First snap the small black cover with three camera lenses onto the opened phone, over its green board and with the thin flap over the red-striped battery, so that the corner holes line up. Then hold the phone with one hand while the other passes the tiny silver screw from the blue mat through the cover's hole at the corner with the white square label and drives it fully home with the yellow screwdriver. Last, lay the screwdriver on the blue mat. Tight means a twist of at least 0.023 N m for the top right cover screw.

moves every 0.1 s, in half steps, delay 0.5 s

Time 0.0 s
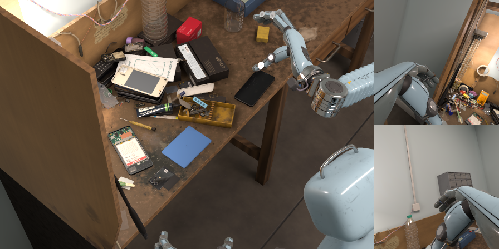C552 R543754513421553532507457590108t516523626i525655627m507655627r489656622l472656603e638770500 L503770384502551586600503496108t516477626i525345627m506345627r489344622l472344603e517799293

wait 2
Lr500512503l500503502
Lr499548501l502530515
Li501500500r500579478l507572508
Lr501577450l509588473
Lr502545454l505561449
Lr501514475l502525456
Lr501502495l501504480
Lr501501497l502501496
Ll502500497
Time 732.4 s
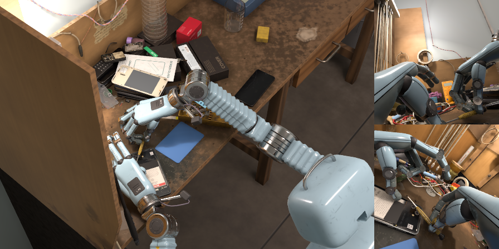C552 R466839501501600495401500488001t519582625i525601627m506597627r488630622l473633606e563832491 L457832481489560580560568457108t515469626i525345628m506345627r491437572l479439562e490860359

Rt501510497i500496498
R501500501
R503502500503502500500
R506502500504506501500t505516495m500499499 L500502500
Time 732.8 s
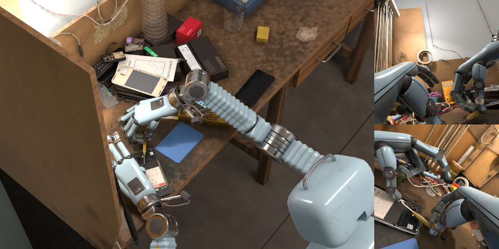C552 R466839501501600495401500488002t515576627i524595625m506594626r488630622l473633606e563832491 L457832481489560580560568457108t515469626i525345628m506345627r491437572l479439562e490860359

R506502500504506501500t506516495m500498499 L500500500
R506502500506506500500t506516495m500496498 L500498500
R506502500506508500500t506515495m500492497 L500496500
R506502500504506499500m500491496 L500494500
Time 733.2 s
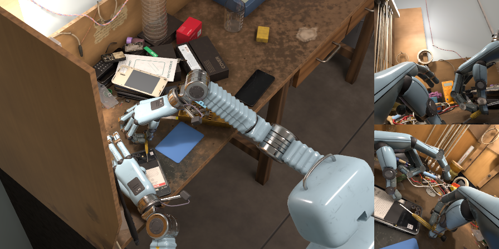C552 R466839501501600495401500488002t514574628i524592624m506593625r488630622l473633606e563832491 L457832481489560580560568457108t515469626i525345628m506345627r491437572l479439562e490860359

R506502500503504500500t503513495 L500492500
R503500494503502500500
R502502490
R500502489 L504500501
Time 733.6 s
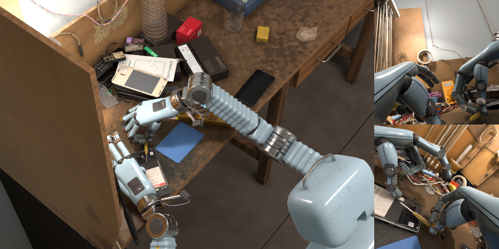C552 R467840502500600499400500492000t517579626i525596625m506597626r488630622l473633606e565834492 L457831481489560579560568457108t515470626i525345628m506345627r491437572l479439562e490860359

R500502492 L504498504
R500500494 L506498506
R500500497 L507500507
L508500509
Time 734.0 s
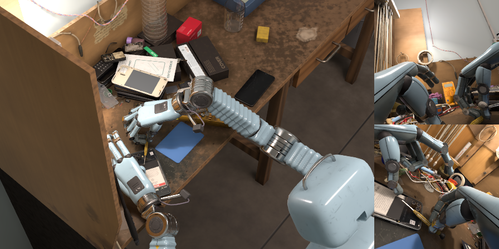C552 R468840502500600502400500496000t518581625i525597625m508597627r488630622l473633606e566836492 L457830481489560579560568457108t514471626i525345628m506345627r491437572l479439562e489859359

L507500507
R501500499 L506500503
L503502500
hold
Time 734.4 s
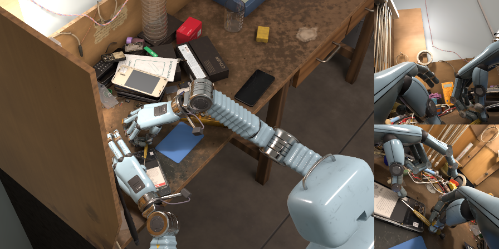C552 R468841500500600502400500496000t518581625i525597625m508597627r488630622l473633606e566837492 L457830481489560579560568457108t514471626i525345628m506345627r491437572l479439562e490860360

L500502500
hold
L500502500
hold
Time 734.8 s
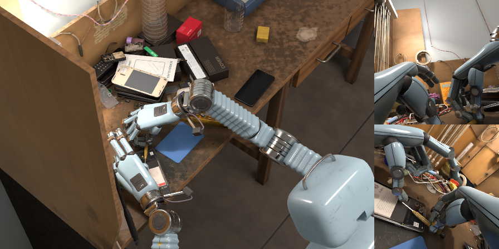C552 R468841500500600502400500496000t518581625i525597625m508597627r488630622l473633606e566837492 L459830483489560579560568457108t514471626i525345628m506345627r491437572l479439562e490860361

L500504500
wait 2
L501502501
hold
Rt499498501i500505500m500505500
Rt497497501i500507500m500506500
Rt496497501i499507500
Rt496498500i500504500m500505500
Rt499499500i500499500m500501500
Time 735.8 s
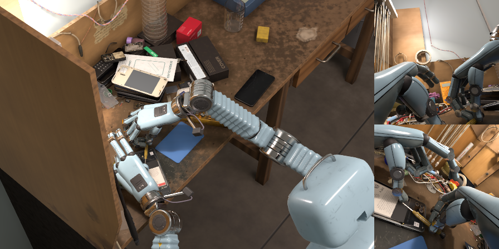C552 R468841500500600502400500496000t518581625i525597625m508597627r488630622l473633606e566837492 L459831483489560579560568457108t514470626i525345628m506345627r491437572l479439562e490861361

Rt501499500m500499500
Rt502500500i500498501m500497500
Rm499498500
Rt501500500i500499501
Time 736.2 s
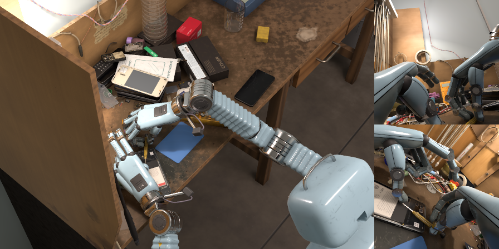C552 R468841500500600502400500496008t515579626i525603625m508603627r488630622l473633606e566837492 L459831483489560579560568457108t514470626i525345628m506345627r491437572l479439562e490861361

Ri500500501
hold
Rm500500501
hold
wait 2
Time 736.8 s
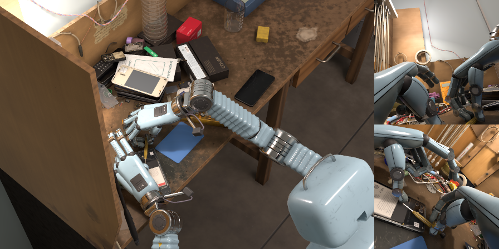C552 R468841500500600502400500496008t516578626i525602626m507602627r488630622l473633606e566837492 L459831483489560579560568457108t514470626i525345628m506345627r491437572l479439562e490861361

R500500500
R499500501
R497502500
hold
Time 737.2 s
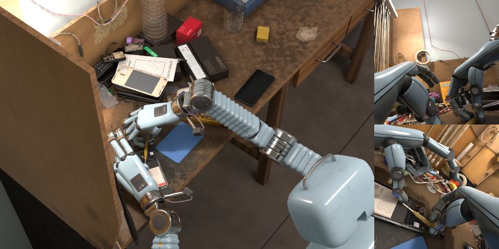C552 R468841500500600502400500496008t516577626i525602627m507602627r488630622l473633606e566837492 L459831483489560579560568457108t514470626i525345628m506345627r491437572l479439562e490861361

R500502500
R500502500t500499501
R500502500t500498501
R500502500t501498501
R500502500
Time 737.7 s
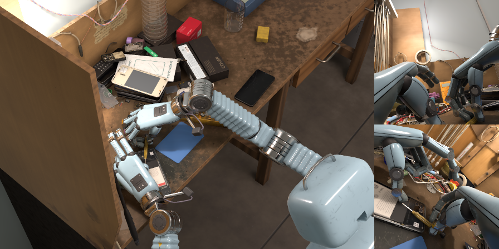C552 R468841500500600502400500496008t516577626i525602627m507602628r488630622l473633606e565837492 L459831483489560579560568457108t514470626i525345628m506345627r491437572l479439562e490861361

R500502500t500499500
R500502500
hold
hold
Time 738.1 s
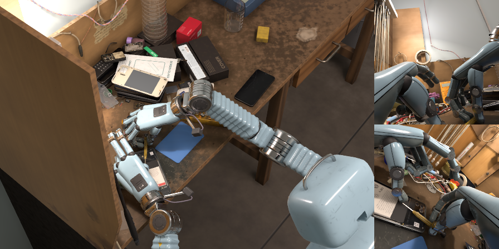C552 R468842500500600502400500496009t516577627i525602627m507602628r488630622l473633606e565837492 L459831483489560579560568457108t514470626i525345628m506345627r491437572l479439562e490861361

hold
Rt500504499i500495500m500495499
Rt500506499m500495500
hold
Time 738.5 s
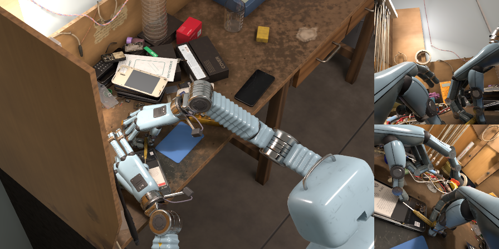C552 R468842500500600502400500496011t516575627i525602627m507602628r488630622l473633606e565838492 L459831483489560579560568457108t514470626i525345628m506345627r491437572l479439562e490861361

Ri499498500m500497500
Rt500504499i499496500m499496499
Ri498495500m499495498
Rt500505498i498494500m499494498
Rt500507498
Ri500495499m500495498
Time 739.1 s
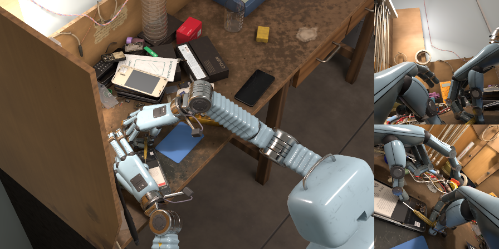C552 R468842500500600502400500496005t516577627i526599627m507599628r488630622l473633606e565838492 L459831483489560579560568457108t514470626i525345628m506345627r491437572l479439562e490861361

hold
hold
Rt502511497i500499498m500494497
Rt503513496m500492496
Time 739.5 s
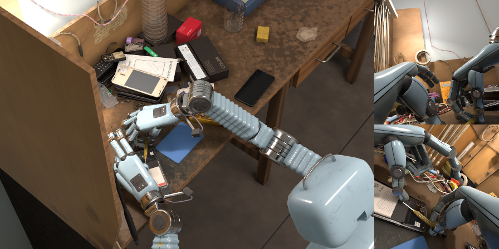C552 R468842500500600502400500496004t516577627i524597628m506597627r488630622l473633606e565838491 L459831483489560579560568457108t515470626i525345628m506345627r491437572l479439562e490861361

Rt504516495m500491496
Rt503516494i499496497
Ri499494497m499491496
Rt501515494i498491497
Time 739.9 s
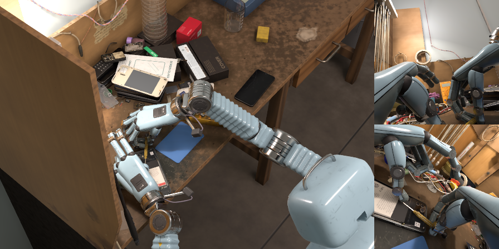C552 R468842500500600502400500496003t515577627i525596628m506597627r488630622l473633606e565838491 L459831483489560579560568457108t515470626i525345628m506345627r491437572l479439562e490861361

hold
hold
R500500500t502515495i500495499m499491496
Ri500493499
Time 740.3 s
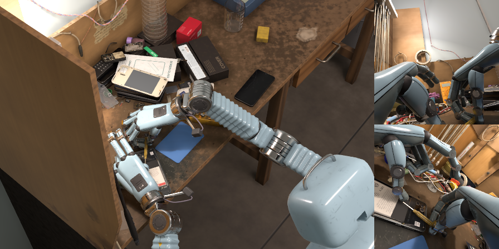C552 R468842500500600502400500496003t517579627i525598627m507597627r488630622l473633606e566838492 L459831483489560579560568457108t515470626i525345628m506345627r491437572l479439562e490861361

hold
Ri499492498m499491496
Ri498491497
L500498500
L500496500
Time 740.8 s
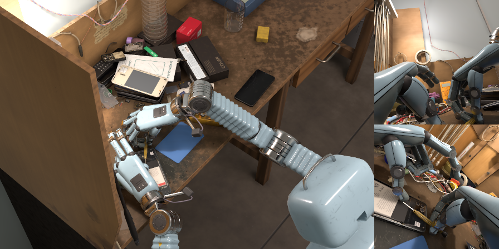C552 R468842500500600502400500495002t516579626i524598626m507598627r488630622l473633606e566838492 L459831483489560579560568457108t515470626i525345628m506345627r491437572l479439562e490861361

L500494497
R501498499 L499494496
R500496500 L497496494
R501496501 L496498493
R501496504 L496500493
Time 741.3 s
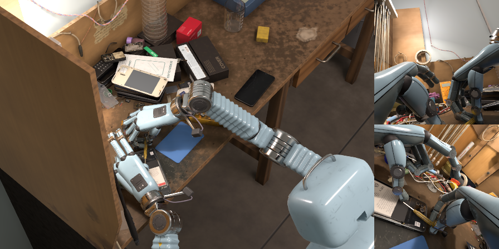C552 R468843500500600502400500496002t516579626i526598627m506598626r488630622l473633606e566838492 L459831483489560579560568457108t515470626i525345628m506345627r491437572l479439562e490861361

R501498507 L496500493
R501496510 L494502494
R503494511 L497504494
R501490510 L500504497
